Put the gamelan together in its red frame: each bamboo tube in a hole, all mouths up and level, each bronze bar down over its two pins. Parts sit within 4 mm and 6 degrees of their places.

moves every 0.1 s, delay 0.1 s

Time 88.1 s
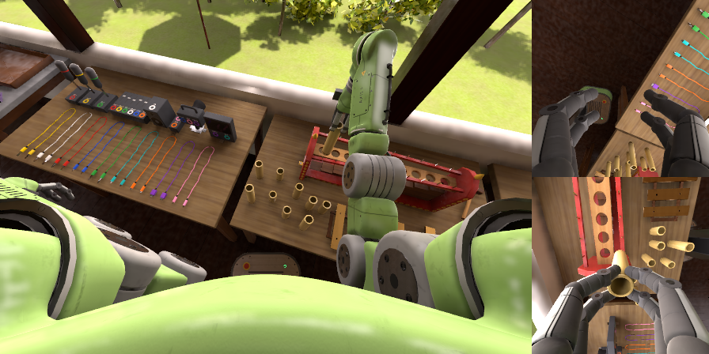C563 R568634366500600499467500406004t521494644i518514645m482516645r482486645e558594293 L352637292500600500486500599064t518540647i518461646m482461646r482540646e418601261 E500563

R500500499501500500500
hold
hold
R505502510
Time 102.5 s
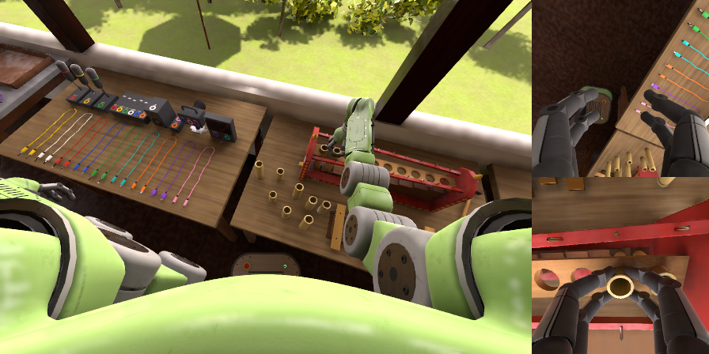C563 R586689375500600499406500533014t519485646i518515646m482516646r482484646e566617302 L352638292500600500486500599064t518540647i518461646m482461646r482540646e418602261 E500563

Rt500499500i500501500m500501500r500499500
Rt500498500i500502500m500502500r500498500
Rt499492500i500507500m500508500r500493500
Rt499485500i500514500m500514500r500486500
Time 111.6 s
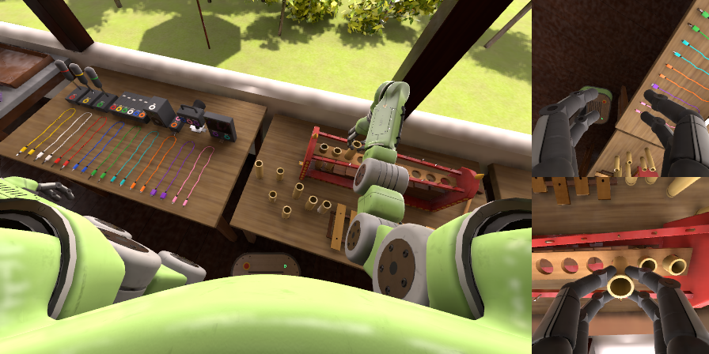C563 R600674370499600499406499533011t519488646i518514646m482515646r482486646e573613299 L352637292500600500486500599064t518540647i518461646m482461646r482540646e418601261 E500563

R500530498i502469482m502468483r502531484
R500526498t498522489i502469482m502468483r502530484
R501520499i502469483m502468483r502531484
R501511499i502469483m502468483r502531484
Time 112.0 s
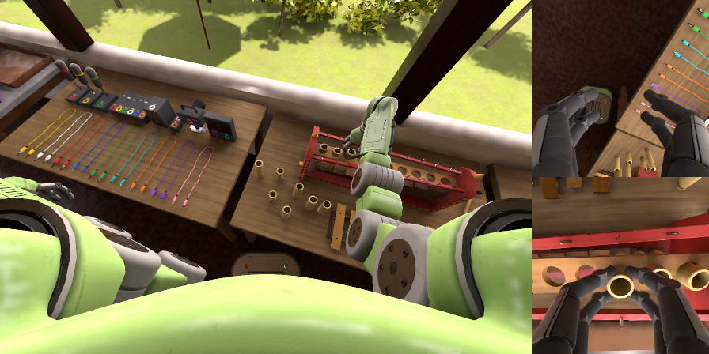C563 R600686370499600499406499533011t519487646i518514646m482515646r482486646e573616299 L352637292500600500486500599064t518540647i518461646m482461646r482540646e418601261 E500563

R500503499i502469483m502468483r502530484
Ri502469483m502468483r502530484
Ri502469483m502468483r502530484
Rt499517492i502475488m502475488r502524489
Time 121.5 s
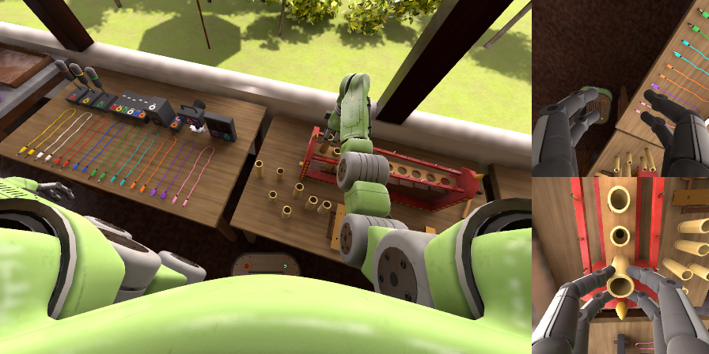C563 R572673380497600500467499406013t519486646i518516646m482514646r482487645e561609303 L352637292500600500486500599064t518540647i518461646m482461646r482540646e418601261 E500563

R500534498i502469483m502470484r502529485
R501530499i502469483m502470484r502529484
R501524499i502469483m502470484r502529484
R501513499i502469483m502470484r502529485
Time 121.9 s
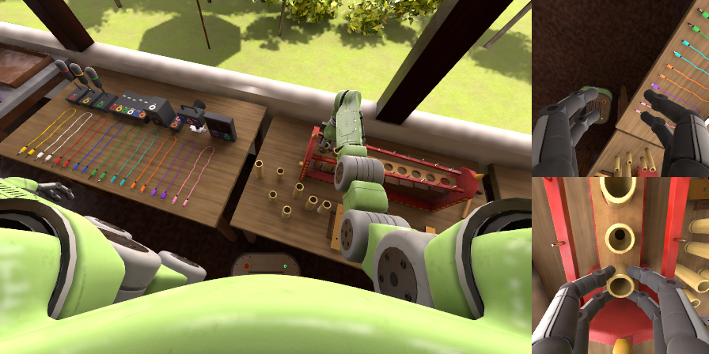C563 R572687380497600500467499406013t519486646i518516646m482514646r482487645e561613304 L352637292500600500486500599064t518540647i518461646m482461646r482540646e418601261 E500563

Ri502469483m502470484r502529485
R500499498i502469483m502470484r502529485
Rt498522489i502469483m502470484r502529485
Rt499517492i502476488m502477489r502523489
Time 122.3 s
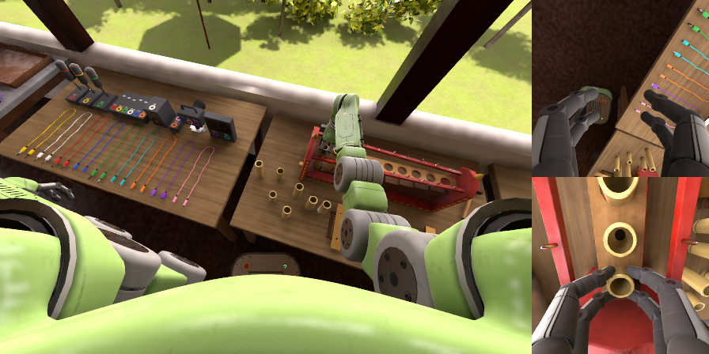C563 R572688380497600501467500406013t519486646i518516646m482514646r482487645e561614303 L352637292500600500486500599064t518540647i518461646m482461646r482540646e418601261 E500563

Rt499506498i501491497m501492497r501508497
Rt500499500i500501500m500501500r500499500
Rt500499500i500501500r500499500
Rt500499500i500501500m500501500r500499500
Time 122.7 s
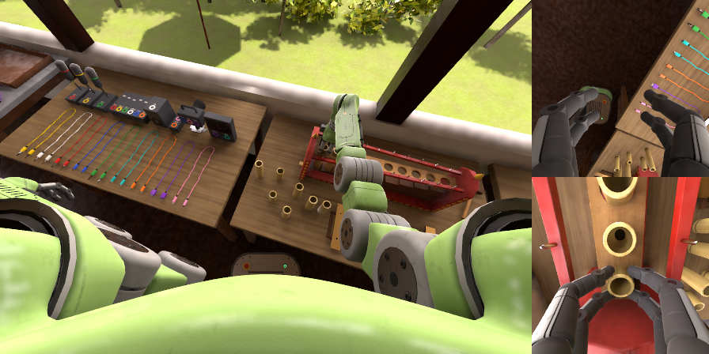C563 R572688380497600501467500406018t520484646i518518646m482516646r482485646e561614303 L352637292500600500486500599064t518540647i518461646m482461646r482540646e418601261 E500563

Rt500498500i500501500m500501500r500499500
Rt500494500i500505500m500506500r500494500
Rt499487500i500513500m500513500r500486500
Rt499488500i500513500m500513500r500486500
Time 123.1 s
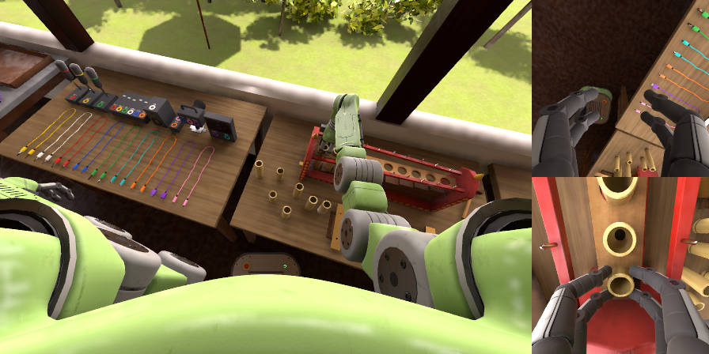C563 R572687380497600501467500406031t519477647i518524646m482522646r482479646e561614304 L352637292500600500486500599064t518540647i518461646m482461646r482540646e418601261 E500563

R501500499t499493500i500507500m500508500r500491500
Ri500501500r500497500
hold
hold
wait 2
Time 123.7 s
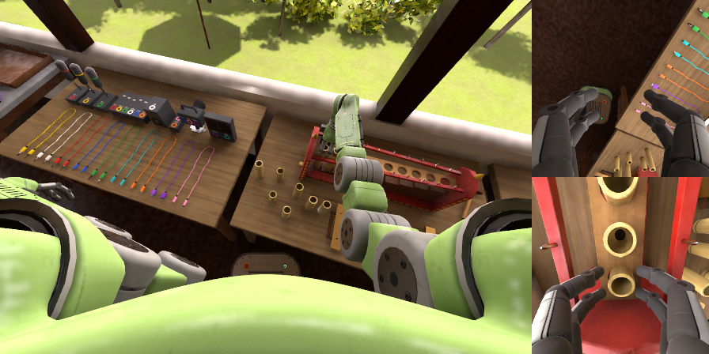C563 R572688380497600501467500406044t518470647i518530646m482530646r482470646e561614304 L352637292500600500486500599064t518540647i518461646m482461646r482540646e418601261 E500563

R501497499
R501493499
R500483499
R499472498
R498460497500502500500
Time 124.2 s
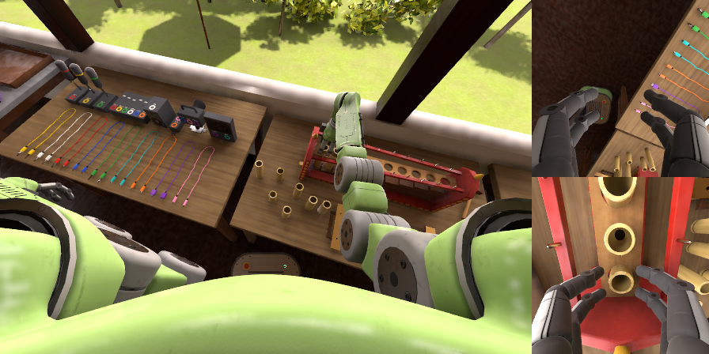C563 R572682380497600501467500406044t518470647i518530646m482530646r482470646e561612303 L352637292500600500486500599064t518540647i518461646m482461646r482540646e418601261 E500563

R495452495500504500500
R488450491499509500500
R480454488499514500500
R469468484499519500500e486492489 Le500501501
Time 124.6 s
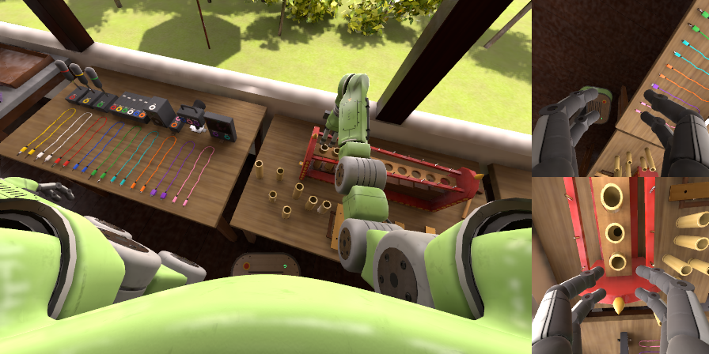C563 R568663377498600502458501409044t518470647i518530646m482530646r482470646e558608299 L352637292500600500486500599064t518540647i518461646m482461646r482540646e418601261 E500563

R460483480499525500500
R455498479498528500500
R452510481498529500500
R451516484499529500500
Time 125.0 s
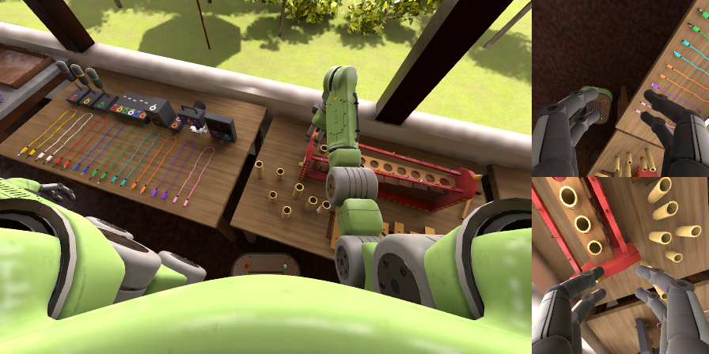C563 R550658370499600502428500431044t518470647i518530646m482530646r482470646e550612293 L352638292500600500486500599064t518540647i518461646m482461646r482540646e418603261 E500563

R452519487499529501500
R453520490499528501500
R453521492499528500500
R454523495500527500500
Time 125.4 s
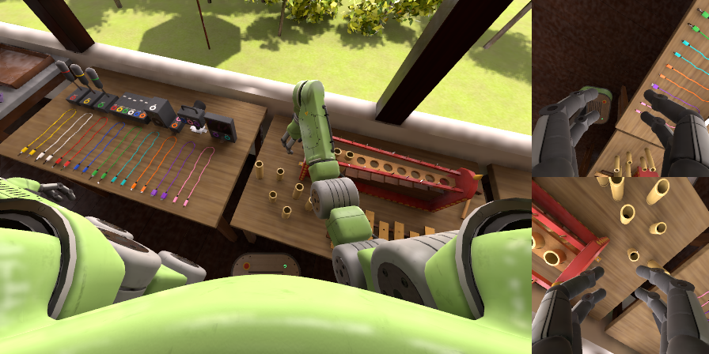C563 R529667366500600501406500467044t518470647i518530646m482530646r482470646e542619290 L352638292500600500486500599064t518540647i518461646m482461646r482540646e418602261 E500563

R455525497500527501500
R455527500500526501500
R457529502500525501500
R461532503500523501500
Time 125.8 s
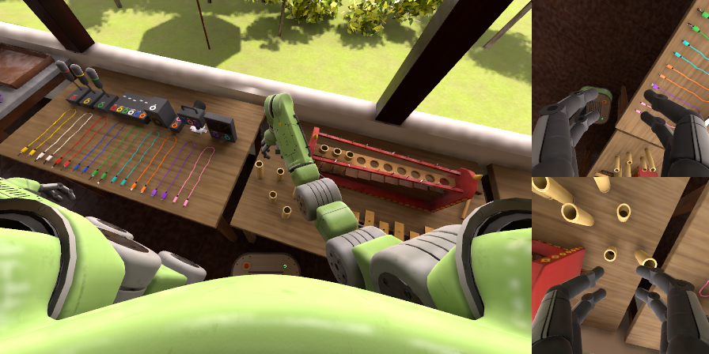C563 R509678366500600500400500506044t518470647i518530646m482530646r482470646e533622293 L352638292500600500486500599064t518540647i518461646m482461646r482540646e418602261 E500563

R467533503500520501500
R478529503501514501500
R489522501501508501500
R497512500
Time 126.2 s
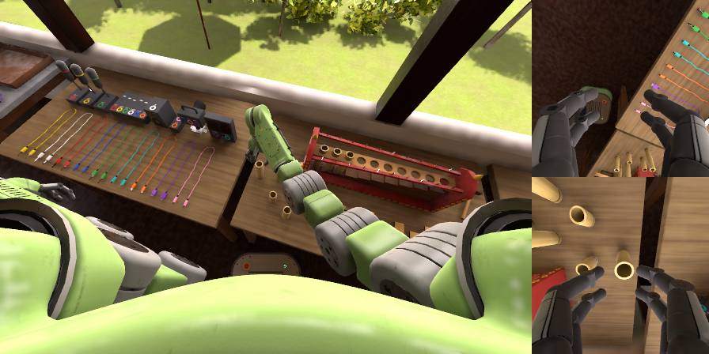C563 R496692367500600499405501532044t518470647i518530646m482530646r482470646e527621297 L353638292500600500486500599064t518540647i518461646m482461646r482540646e419602261 E500563

hold
hold
hold
hold
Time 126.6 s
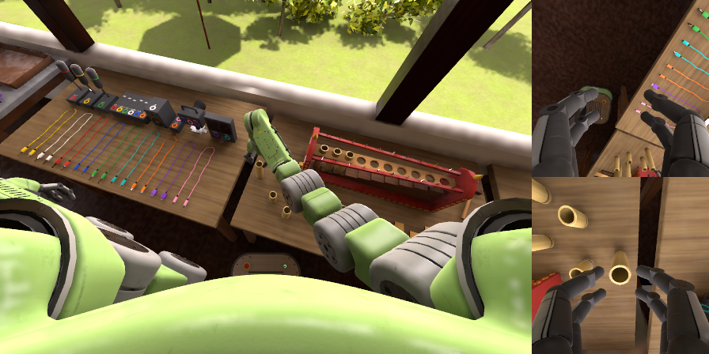C563 R495694367500600499406500533044t518470647i518530646m482530646r482470646e527622297 L353638292500600500486500599064t518540647i518461646m482461646r482540646e418602261 E500563

hold
R501499500
R502499501
hold
hold
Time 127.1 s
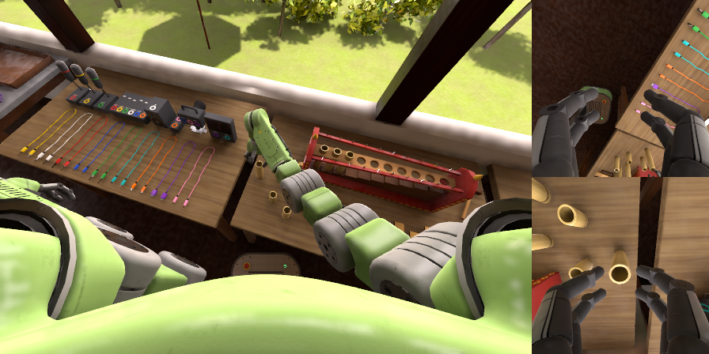C563 R496694368500600500406500533044t518470647i518530646m482530646r482470646e527621298 L353638292500600500486500599064t518540647i518461646m482461646r482540646e419602261 E500563

hold
R500508497t500505500i500495500m500495500r500505500
R500517496
R500519496t500505500i500495500m500495500
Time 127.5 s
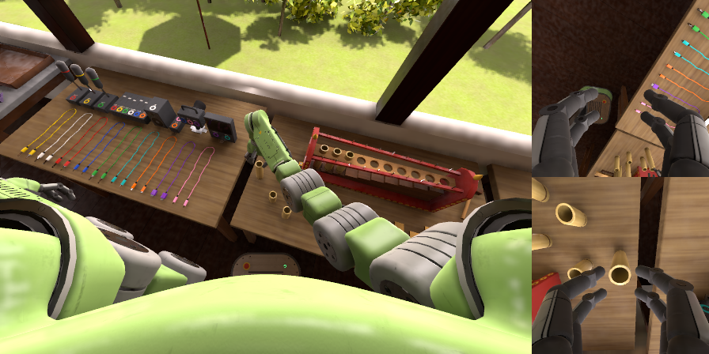C563 R496698367500600499406500533037t518474647i518527646m482527646r482473646e527622298 L353638292500600500486500599064t518540647i518461646m482461646r482540646e418602261 E500563

R500514498t500505500i500495500m500495500r500504500
R501508498t500505500i500495500m500495500r500504500
Rt500505500i500496500m500495500r500504500
Rt500505500i500496500m500495500r500504500
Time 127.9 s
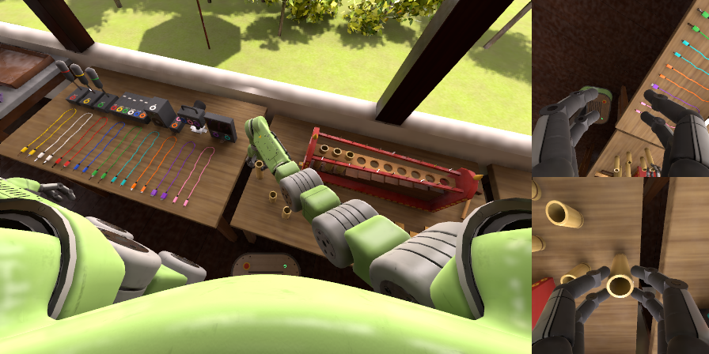C563 R496702367500600499406500533025t518480647i518521646m482521646r482478646e527622298 L353638292500600500486500599064t518540647i518461646m482461646r482540646e419602261 E500563

Rt500505500i500496500m500495500r500504500
Rt500505500i500496500m500495500r500504500
Rt500499500i500495500m500501500r500504500
Rt500499500i500501500m500501500r500504500
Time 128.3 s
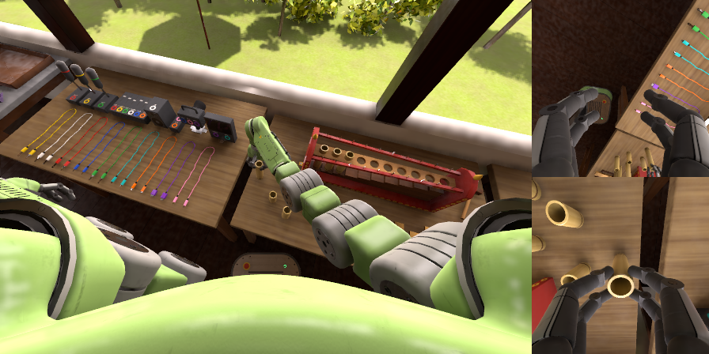C563 R495702367500600500406500533019t519483647i518518647m482518647r482482646e527622298 L353638292500600500486500599064t518540647i518461646m482461646r482540646e418602261 E500563

R501497499i500501500r500504501
R503486498t500510497i500488496m500487496r500511496
R506473496t500517493i500476490m500476490r500520490
R514463493t500519492i500473488m500474488r500524488
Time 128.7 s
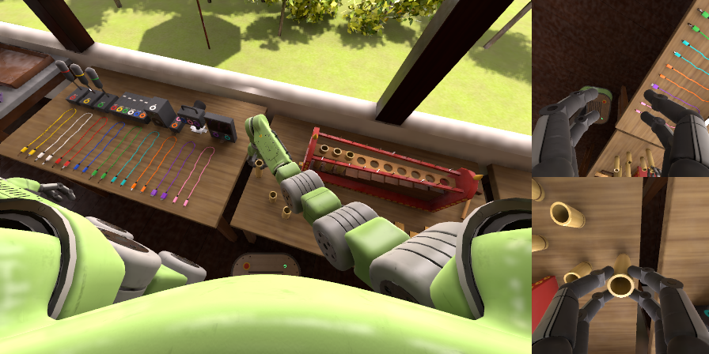C563 R497696366500600500406500533015t519485646i518516646m482516646r482486646e528623296 L353638292500600500486500599064t518540647i518461646m482461646r482540646e419602261 E500563

R523458490t500519491i500472486m500473487r500525487
R531458487t499521490i500469484m500471485r500528485
R536461486t499522489i500468483m500470484r500529484
R539465486
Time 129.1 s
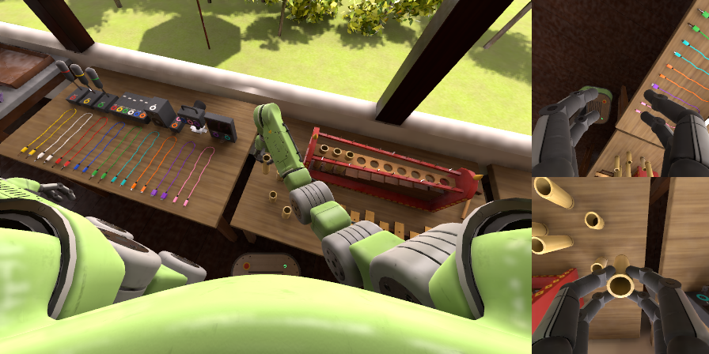C563 R508679362499600501406499533013t520486646i518515646m482514646r482486645e535626289 L353638292500600500486500599064t518540647i518461646m482461646r482540646e418602261 E500563

R541468486499500499500
R543470486
R545471487
R547473487
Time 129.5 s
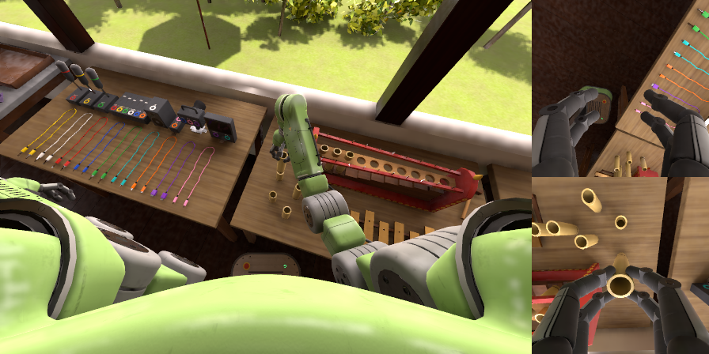C563 R526665356499600501406499533013t520487646i518515646m482514646r482487645e543624283 L352638292500600500486500599064t518540647i518461646m482461646r482540646e418602261 E500563

R547475488
R548476489
R549477490
R550479491
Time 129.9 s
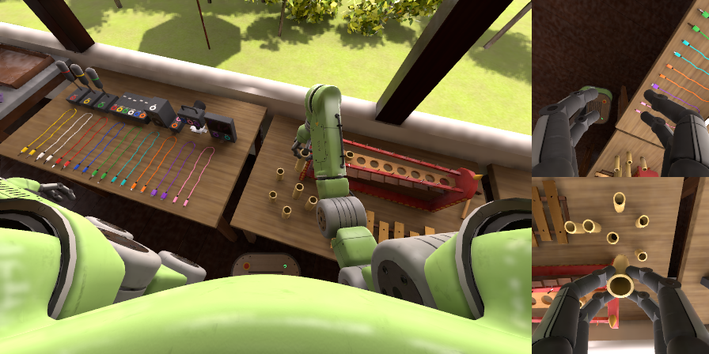C563 R546655351499600500406499533013t520487646i518515646m482514646r482487645e550618278 L352638292500600500486500599064t518540647i518461646m482461646r482540646e418602261 E500563

R551480492
R552482493
R552484495
R553486496
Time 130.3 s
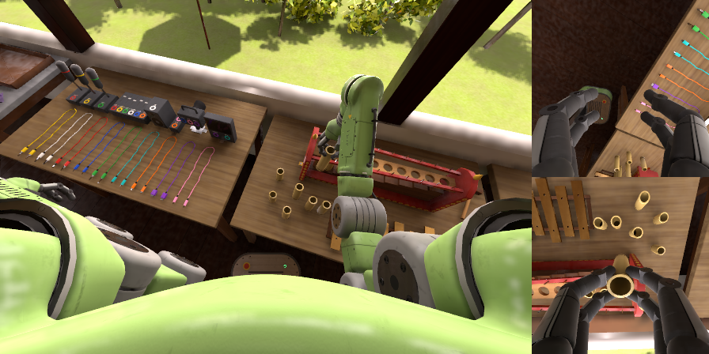C563 R568647348499600500406499533013t520487646i518515646m482514646r482487645e556611277 L352638292500600500486500599064t518540647i518461646m482461646r482540646e418602261 E500563

R553488497
R554491498t498519490i501471485m501473486r501525487
R553493499t498521489i501468482m501470484r501528485
R553496501i501468482m501470484r501528485
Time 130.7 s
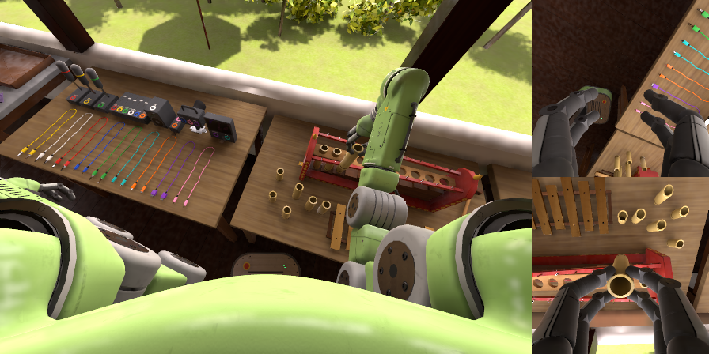C563 R591643347499600500406500533013t519486646i518515646m482514646r482487645e565606280 L352638292500600500486500599064t518540647i518461646m482461646r482540646e418602261 E500563

R549500502i501468482m501470484r501528485
R539502501i501468483m501470484r501528485
R527503501
R514502500i501468482m501470484r501528485
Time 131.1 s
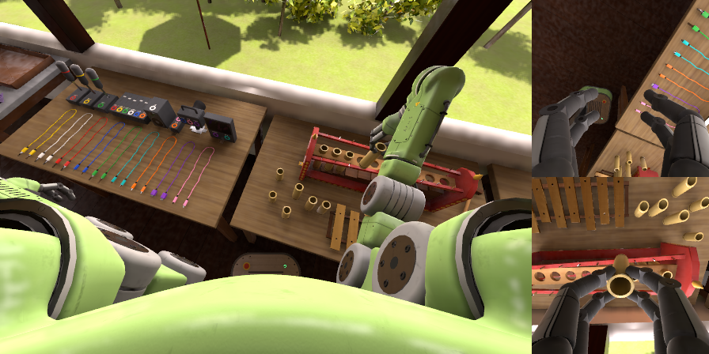C563 R607644348499600499406500533013t519486646i518515646m482514646r482487645e573605284 L352638292500600500486500599064t518540647i518461646m482461646r482540646e417602261 E500563

Rt499516492i501476488m501478489r501520490
Rt499515493i501477489m501479490r501519491
Ri501477489m501479490r501519491
Ri501477489m501479490r501519491
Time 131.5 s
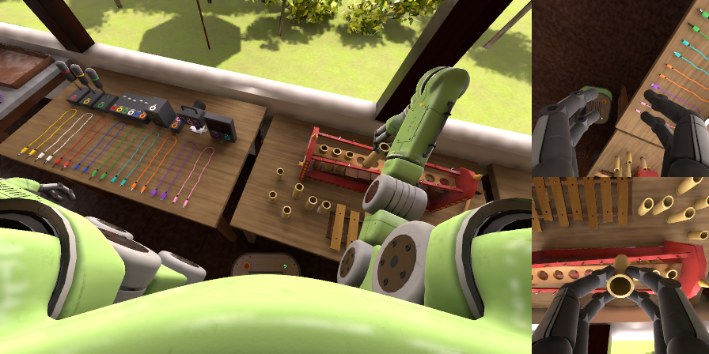C563 R609644348500600500406500533013t519486646i518515646m482514646r482486645e573606284 L352638292500600500486500599064t518540647i518461646m482461646r482540646e418602261 E500563

Ri501477489m501479490r501519491
R500500499i501477489m501479490r501519491
Ri501477489m501479490r501519491
Ri501477489m501479490r501519491
Ri501477489m501479490r501519491
Ri501477489m501479491r501519492
Ri501477489m501479491r501519492
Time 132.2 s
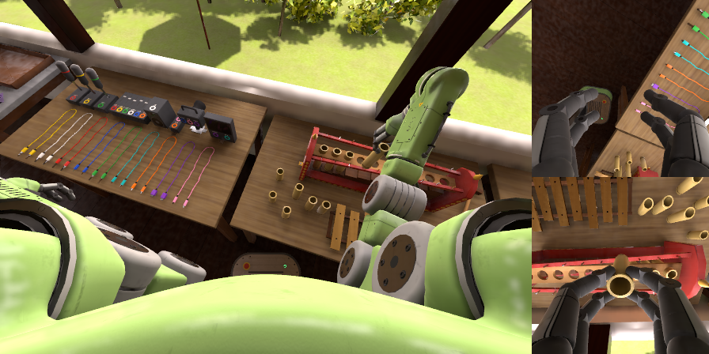C563 R608644348500600500406500533013t519486646i518515646m482514646r482486646e573606284 L352638292500600500486500599064t518540647i518461646m482461646r482540646e418602261 E500563

R503500507i501477489m501479490r502519492
R508500521499500500500i502477489m502479490r502519491e508491522
R512506533498500499500t498517492i502475487m502477489r502521490e512487530
R513518538498500499500t498519491i502472485m502474487r502524488
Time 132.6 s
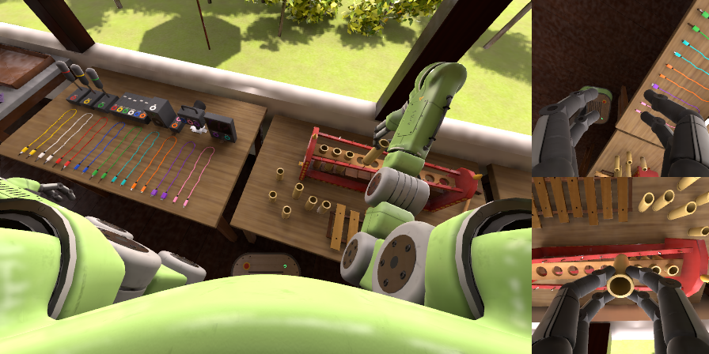C563 R611645357500600498406501533013t519486646i518515646m482514646r482486646e576602292 L352638292500600500486500599064t518540647i518461646m482461646r482540646e418602262 E500563

R511528532499500499500t498521489i502470483m502471484r502527486
R506532518t499522488i502468482m502470483r502528485
R502530505501500499500i502469482m502470483r502528485
R500522499i502469482m502470483r502528485
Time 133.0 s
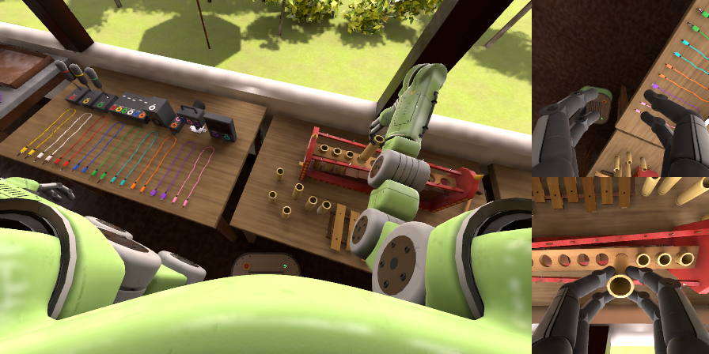C563 R614658365501600495406503533012t519486646i518515646m482514646r482486645e579605299 L352637291500600500486500599064t518540647i518461646m482461646r482540646e417602260 E500563

R500520497i502468482m502470483r502528485
R500524498t498519491i502472485m502473486r502524488
R500529499t498515493i502477489m502479490r502518492
R500533500t498517492i502474487m502476488r502522490
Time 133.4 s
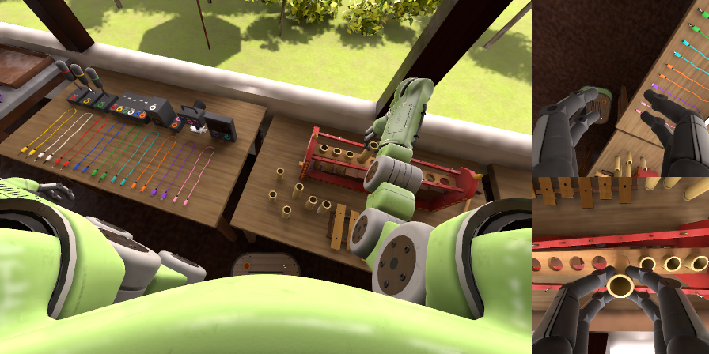C563 R615668366501600496406503533013t519486646i518515646m482514646r482486645e579610299 L352638292500600500486500599064t518540647i518461646m482461646r482540646e418602261 E500563

R500535499t499520491i502471485m502473486r502525488
R501535499t499522488i502469482m502470483r502528485
R501531498i502469482m502470483r502528485
R500527498i502469483m502470484r502528486
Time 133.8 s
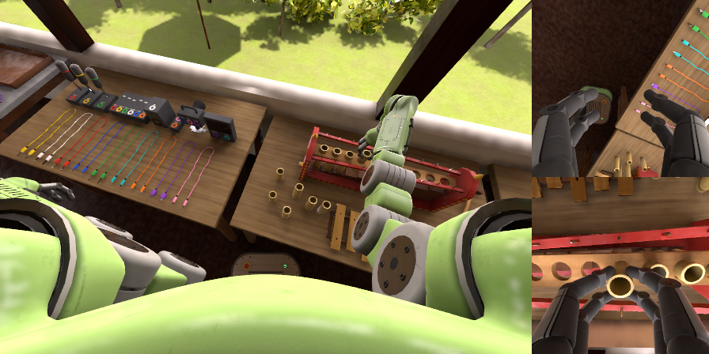C563 R615682365501600496406503533013t519486646i518515646m482514646r482486645e579614299 L352638292500600500486500599064t518540647i518461646m482461646r482540646e418602261 E500563

R500519499t498522489i502469482m502470483r502528485
Ri502469482m502470483r502528485
Rt498519491i502472485m502473486r502524488
Rt499521490i502470484m502471485r502526487
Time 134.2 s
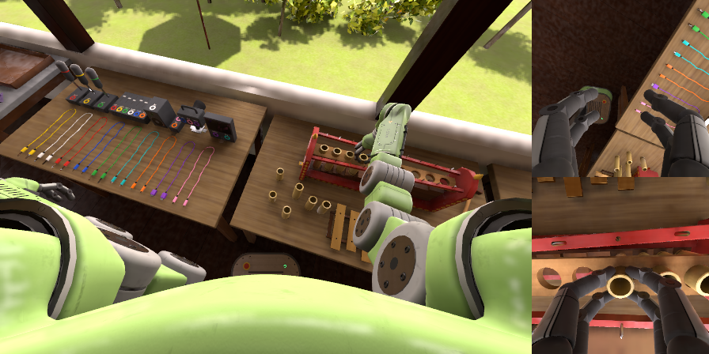C563 R615688366502600496406503533012t519486645i518515646m482514646r482486645e579615300 L352638292500600500486500599064t518540647i518461646m482461646r482540646e418602262 E500563

Rt499522489i502469482m502470483r502528486
R501500499i502469482m502470483r502528486
Ri502469482m502470483r502528486
Ri502469482m502470483r502528486
R500500499i502469482m502470483r502528486
Rt499513494i501480491m501481492r501517493
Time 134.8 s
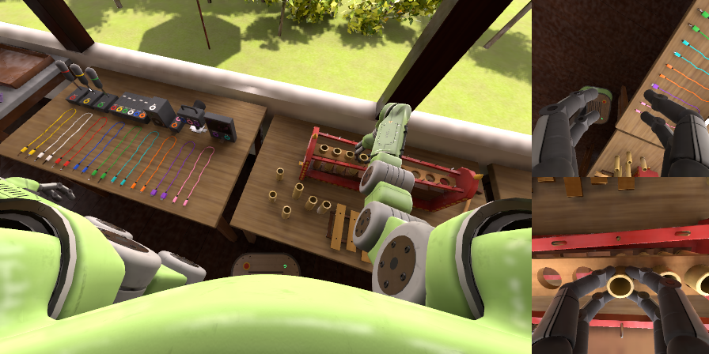C563 R615688366502600496406503533014t519485646i518516646m482515646r482485646e579615300 L352638292500600500486500599064t518540647i518461646m482461646r482540646e418602261 E500563

Rt500502499i500496499m500496499r500503499
Rt500499500i500501500m500501500r500499500
Rt500499500i500501500m500501500r500499500
Rt500499500i500501500m500502500r500499500
Rt500498500i500502500m500502500r500498500
Rt499492500i500507500m500508500r500492500
Rt499485500i500514500m500514500r500485500
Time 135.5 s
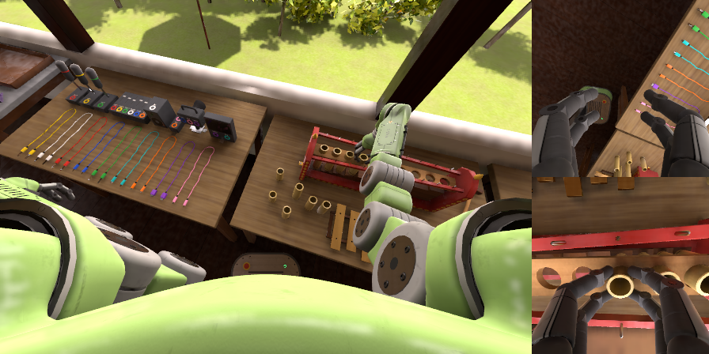C563 R615688366502600496406503533020t520482646i518519646m482518646r482482646e579616300 L352638292500600500486500599064t518540647i518461646m482461646r482540646e418602261 E500563

Rt499488500i500511500m500512500r500488500
Rt500495500m500506500r500494500
hold
Rt500501501i500503501
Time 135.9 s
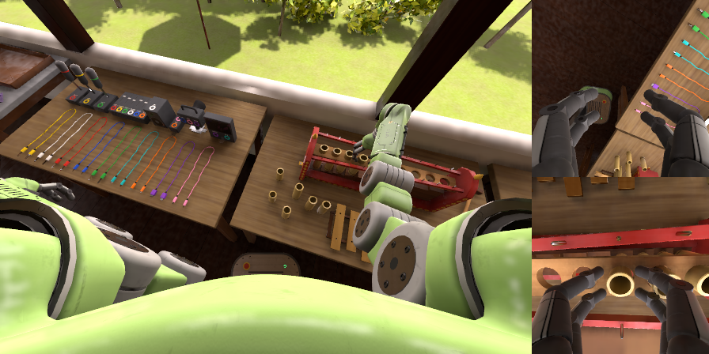C563 R615688365502600496406503533043t519470646i518529646m482530646r482470646e579616299 L352637292500600500486500599064t518540647i518461646m482461646r482540646e418602261 E500563

hold
hold
R500499498i500503500
R500497498
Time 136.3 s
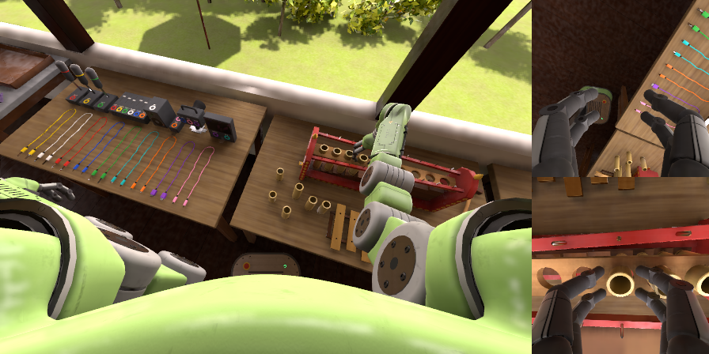C563 R615688365501600496406503533043t519470647i518530647m482530646r482470646e579616299 L352637292500600500486500599064t518540647i518461646m482461646r482540646e418602261 E500563

R500490498
R498479498i500501500
R490470495i500498500
R476467489
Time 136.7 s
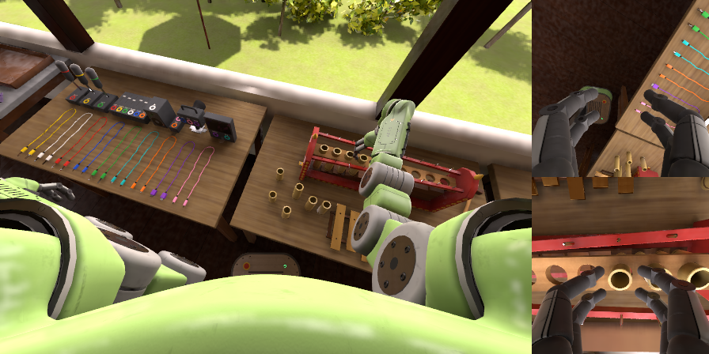C563 R613680364502600497406503533045t519470647i518532647m482530646r482470646e577616297 L352637292500600500486500599064t518540647i518461646m482461646r482540646e418602261 E500563

R463472483
R454482480500500501500
R449491479500500501500
R447499478500500501500
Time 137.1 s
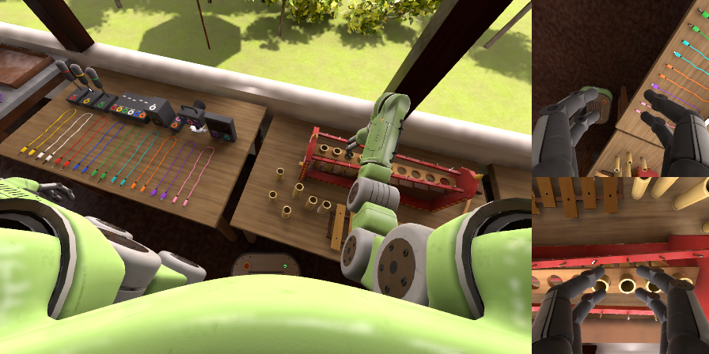C563 R594672357502600498406502533044t519470647i518530647m482530646r482470646e567621287 L352638292500600500486500599064t518540647i518461646m482461646r482540646e418602261 E500563

R447504478
R448508478500500501500
R449510478
R450513478500500501500
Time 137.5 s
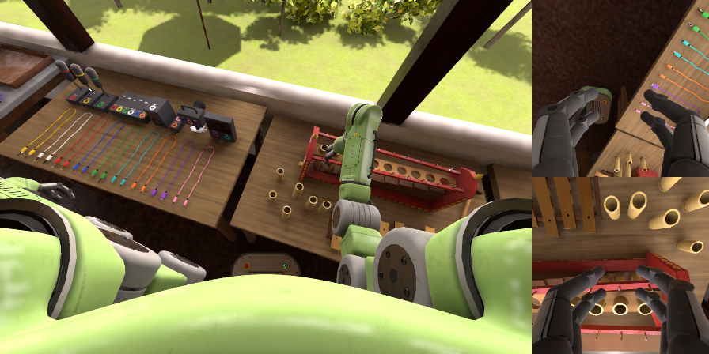C563 R572674349501600499406502533044t519470647i518530647m482530646r482470646e557628275 L352638292500600500486500599064t518540647i518461646m482461646r482540646e418602261 E500563

R450515478
R451519479500500501500
R455524480
R461531483
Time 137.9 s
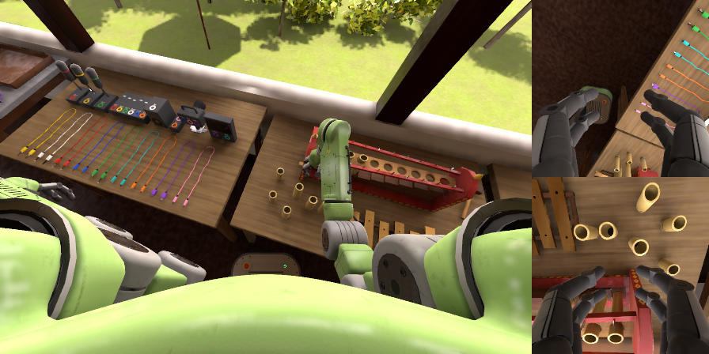C563 R550683341501600499406502533044t519470647i518530647m482530646r482470646e551634265 L352638292500600500486500599064t518540647i518461646m482461646r482540646e418602262 E500563

R471535487501500502500
R484531492
R494522496
R499511499
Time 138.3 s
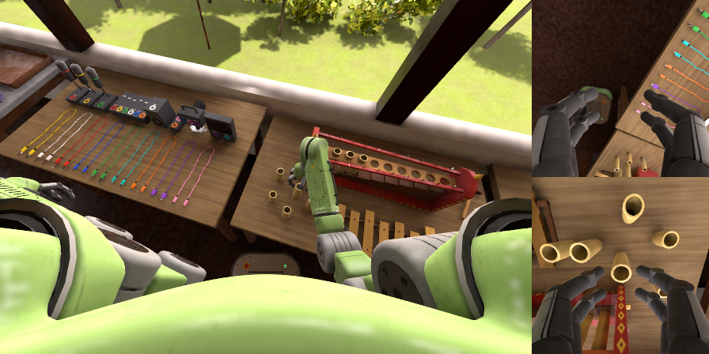C563 R541696337500600500406500533044t519470647i518530647m482530646r482470646e549639261 L352638292500600500486500599064t518540647i518461646m482461646r482540646e418602262 E500563

R500503499
hold
hold
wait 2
R502499499
